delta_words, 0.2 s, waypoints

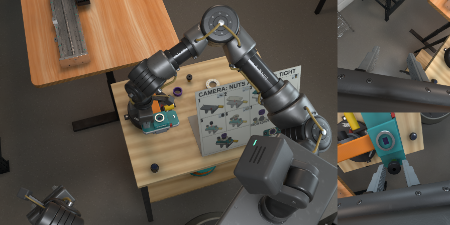R -80 1049 554, 0 100 0, 21 0 -98, 37. L -339 951 253, -46 77 44, 69 0 73, 60. Base. Camera 1308, 0 87 48, 100 0 0

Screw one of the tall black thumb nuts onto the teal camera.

R up 1 ccw 32 L near 1 B500500500
